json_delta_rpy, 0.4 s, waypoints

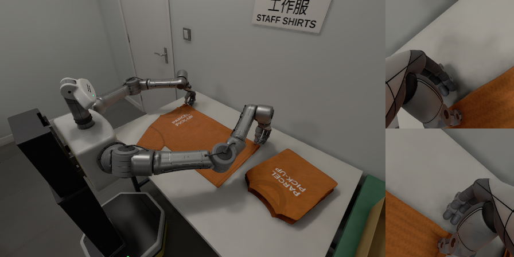R 778 -448 32, -31 -1 -95, 95 0 -31, 33, tips 15 26 134, 25 75 135, 7 75 135, -11 76 132. L 786 150 31, -31 0 -95, -95 0 31, 33, tips 15 -26 134, 24 -75 135, 7 -75 135, -11 -76 131. Base. Camera -52 -774 792, 53 57 -63, 72 -70 -2

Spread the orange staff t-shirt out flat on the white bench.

{"right": {"position": {"x": 27.2, "y": 0.2, "z": 34.3}, "rotation": {"roll": 0.2, "pitch": -13.9, "yaw": 0.0}, "thumb": {"thumb_x": -0.2, "thumb_y": -0.2, "thumb_z": 0.0}, "index": {"index_x": -0.2, "index_y": 0.2, "index_z": 0.2}, "middle": {"middle_x": 0.4, "middle_y": 0.8, "middle_z": -0.3}, "ring": {"ring_x": 0.0, "ring_y": 0.4, "ring_z": 0.0}}, "left": {"position": {"x": 27.2, "y": -0.2, "z": 34.1}, "rotation": {"roll": -0.1, "pitch": -14.0, "yaw": 0.4}, "thumb": {"thumb_x": -0.3, "thumb_y": -0.2, "thumb_z": 0.0}, "index": {"index_x": 0.0, "index_y": 0.2, "index_z": 0.0}, "middle": {"middle_x": 0.0, "middle_y": 0.3, "middle_z": -0.2}, "ring": {"ring_x": 0.0, "ring_y": -0.1, "ring_z": 0.0}}}
